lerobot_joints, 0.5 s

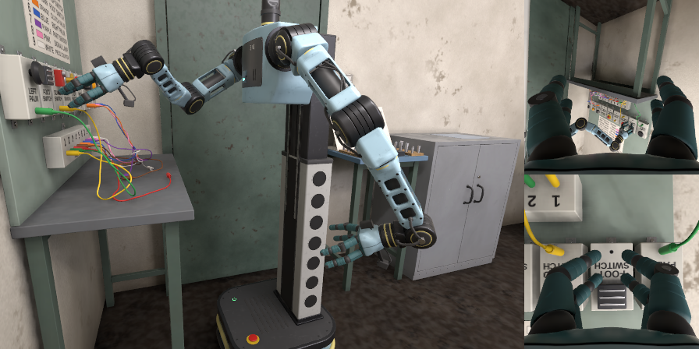R joints 54 -8 -55 79 -10 -83 -33, 631 72 1101, 87 -2 -50, 2 100 0, 25, tips 19 -21 131, 19 21 131, -19 21 131, -19 -21 131. L joints -13 50 -118 43 67 98 -97, 3 366 724, 64 -67 -39, 68 72 -12, 112, tips 19 66 131, 19 -66 131, -19 -66 131, -19 66 131. Torso joints 761. Base. Camera 467 991 1101, -36 -90 -24, -93 37 2
{"right_j1.pos": 54.4, "right_j2.pos": -7.7, "right_j3.pos": -55.3, "right_j4.pos": 78.9, "right_j5.pos": -9.9, "right_j6.pos": -82.8, "right_j7.pos": -32.6, "right_grip.pos": 23, "right_thumb_x.pos": 18.5, "right_thumb_y.pos": -20.8, "right_thumb_z.pos": 131.3, "right_index_x.pos": 18.6, "right_index_y.pos": 20.6, "right_index_z.pos": 131.3, "right_middle_x.pos": -18.6, "right_middle_y.pos": 20.8, "right_middle_z.pos": 130.9, "right_ring_x.pos": -18.6, "right_ring_y.pos": -21.2, "right_ring_z.pos": 131.0, "left_j1.pos": -13.5, "left_j2.pos": 50.1, "left_j3.pos": -117.9, "left_j4.pos": 42.8, "left_j5.pos": 66.6, "left_j6.pos": 97.6, "left_j7.pos": -97.3, "left_grip.pos": 100, "left_thumb_x.pos": 18.6, "left_thumb_y.pos": 66.0, "left_thumb_z.pos": 131.1, "left_index_x.pos": 18.6, "left_index_y.pos": -66.1, "left_index_z.pos": 131.0, "left_middle_x.pos": -18.6, "left_middle_y.pos": -66.1, "left_middle_z.pos": 131.0, "left_ring_x.pos": -18.6, "left_ring_y.pos": 66.1, "left_ring_z.pos": 131.1, "t1.pos": 760.8, "forward.pos": 0.0, "left.pos": 0.0, "turn_left.pos": 0.0}

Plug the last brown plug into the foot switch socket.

{"right_j1.pos": 58.3, "right_j2.pos": -12.8, "right_j3.pos": -48.3, "right_j4.pos": 83.4, "right_j5.pos": -0.4, "right_j6.pos": -101.6, "right_j7.pos": -39.5, "right_grip.pos": 23, "right_thumb_x.pos": 18.4, "right_thumb_y.pos": -20.5, "right_thumb_z.pos": 131.5, "right_index_x.pos": 18.6, "right_index_y.pos": 20.7, "right_index_z.pos": 131.2, "right_middle_x.pos": -18.6, "right_middle_y.pos": 21.0, "right_middle_z.pos": 131.3, "right_ring_x.pos": -18.6, "right_ring_y.pos": -20.7, "right_ring_z.pos": 131.4, "left_j1.pos": -13.4, "left_j2.pos": 50.3, "left_j3.pos": -117.9, "left_j4.pos": 43.0, "left_j5.pos": 66.6, "left_j6.pos": 97.4, "left_j7.pos": -97.4, "left_grip.pos": 100, "left_thumb_x.pos": 18.6, "left_thumb_y.pos": 66.1, "left_thumb_z.pos": 131.0, "left_index_x.pos": 18.6, "left_index_y.pos": -66.1, "left_index_z.pos": 131.0, "left_middle_x.pos": -18.6, "left_middle_y.pos": -66.1, "left_middle_z.pos": 131.0, "left_ring_x.pos": -18.6, "left_ring_y.pos": 66.1, "left_ring_z.pos": 131.0, "t1.pos": 760.7, "forward.pos": 0.2, "left.pos": 0.0, "turn_left.pos": 0.0}
